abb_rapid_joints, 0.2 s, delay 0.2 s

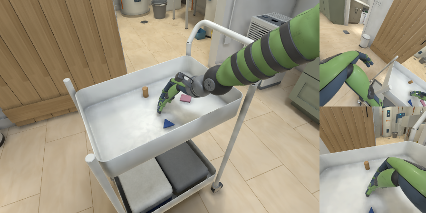R joints -5 62 -2 81 -18 -8 43, 826 -37 709, 14 58 -80, 97 -25 0, 5, tips 17 24 147, 15 54 143, 7 35 76. L joints -19 -2 -35 146 -4 -20 50, 521 297 920, 53 -58 -61, -63 -76 18, 118, tips 15 27 141, 23 -110 144, 6 -110 144. Torso joints 350. Camera 368 115 1171, 69 -22 -69, -35 -94 -5
T_ROB_R: MoveAbsJ [-5.2,62.1,-1.8,80.7,-18.0,-7.9,42.5], vmax, fine, tool0;
T_ROB_R: g_MoveTo 5.2;
T_ROB_R: Set_thumb [16.5,24.4,146.9];
T_ROB_R: Set_index [14.7,54.3,143.1];
T_ROB_R: Set_middle [6.6,35.0,76.2];
T_ROB_L: MoveAbsJ [-19.3,-2.4,-35.4,146.4,-3.5,-20.3,50.0], vmax, fine, tool0;
T_ROB_L: g_MoveTo 118.1;
T_ROB_L: Set_thumb [15.1,27.5,140.9];
T_ROB_L: Set_index [23.2,-110.2,143.8];
T_ROB_L: Set_middle [6.1,-110.3,143.7];
Set_torso [349.6];

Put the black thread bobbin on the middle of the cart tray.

T_ROB_R: MoveAbsJ [-5.5,63.8,-2.2,79.4,-17.6,-8.5,42.5], vmax, fine, tool0;
T_ROB_R: g_MoveTo 0.0;
T_ROB_R: Set_thumb [15.2,36.4,146.7];
T_ROB_R: Set_index [16.1,43.8,138.9];
T_ROB_R: Set_middle [7.2,35.0,72.8];
T_ROB_L: MoveAbsJ [-19.3,-2.4,-35.4,146.4,-3.6,-20.3,50.1], vmax, fine, tool0;
